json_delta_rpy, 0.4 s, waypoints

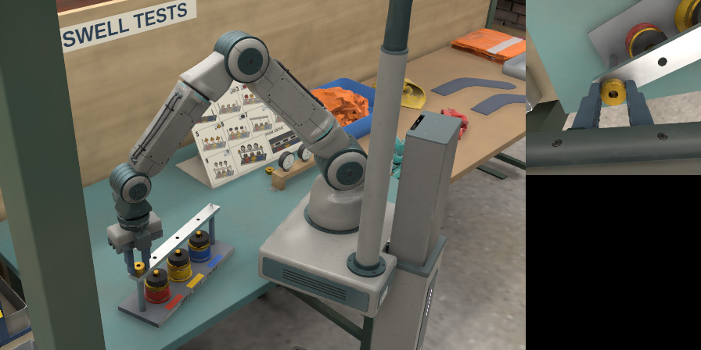R 373 407 989, 0 0 -100, -42 -91 0, 26. Base. Camera -412 1325 1967, 39 -76 -53, -88 -47 2

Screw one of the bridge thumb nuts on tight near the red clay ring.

{"arm": {"position": {"x": 0.1, "y": 0.3, "z": -0.2}, "rotation": {"roll": 0.0, "pitch": 0.0, "yaw": -57.8}, "grip": 0.15}}
